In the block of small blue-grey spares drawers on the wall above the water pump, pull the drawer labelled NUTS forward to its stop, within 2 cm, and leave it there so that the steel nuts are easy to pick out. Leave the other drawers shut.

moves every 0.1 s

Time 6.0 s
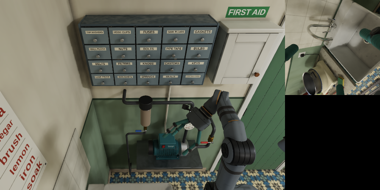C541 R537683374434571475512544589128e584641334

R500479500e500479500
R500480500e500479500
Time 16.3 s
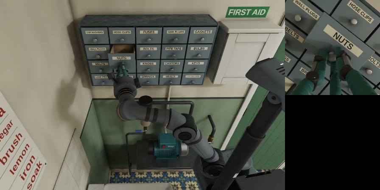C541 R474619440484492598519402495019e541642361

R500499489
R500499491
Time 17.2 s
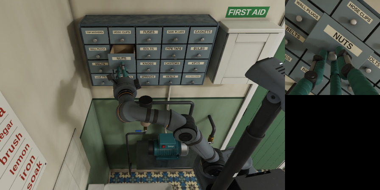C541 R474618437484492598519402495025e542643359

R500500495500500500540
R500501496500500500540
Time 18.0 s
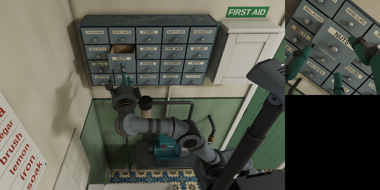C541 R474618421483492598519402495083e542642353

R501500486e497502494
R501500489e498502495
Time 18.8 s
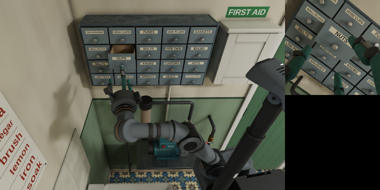C541 R474618416483492598519402495083e542643350

hold
hold
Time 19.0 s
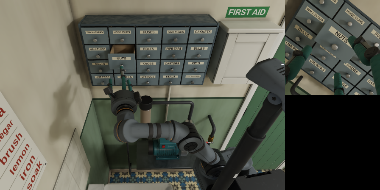C541 R474618416483492598519402495083e542643350

hold
hold
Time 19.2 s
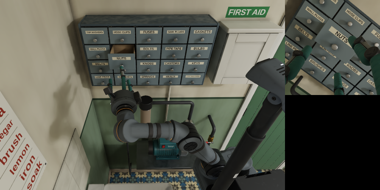C541 R474618416483492598519402495083e542643350

hold
hold
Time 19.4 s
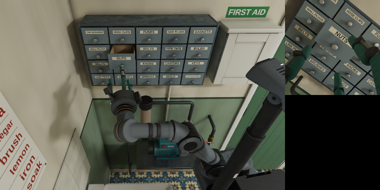C541 R474618416483492598519402495083e542643350

done
